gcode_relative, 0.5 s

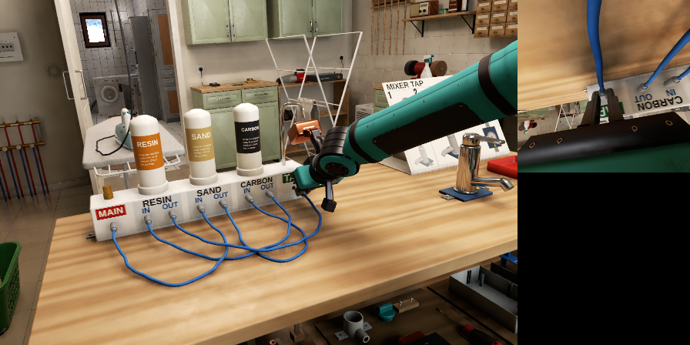R 723 356 46, 75 22 -62, -28 96 0, 13. Base. Camera -196 543 398, 95 -8 -30, -10 -99 -6

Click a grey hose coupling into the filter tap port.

G91 G1 X18.7 Y5.8 Z-0.3 A0.1 B-0.3 C0.0 S0.1
